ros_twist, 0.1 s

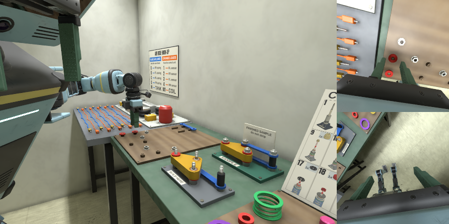R 398 -169 311, 0 0 -100, 0 -100 0, 110. L 307 534 52, 0 0 -100, 56 -83 0, 40. Base. Camera 558 -380 317, -9 97 -22, 100 9 -1

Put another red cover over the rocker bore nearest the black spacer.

right_twist: {linear: {x: 0.000, y: 0.000, z: 0.000}, angular: {x: 0.00, y: 0.00, z: 0.00}}
right_gripper: {position: 0.110}
left_twist: {linear: {x: 0.001, y: 0.001, z: -0.065}, angular: {x: 0.00, y: 0.00, z: 0.00}}
left_gripper: {position: 0.040}
cmd_vel: {linear: {x: 0.000, y: 0.000}, angular: {z: 0.00}}
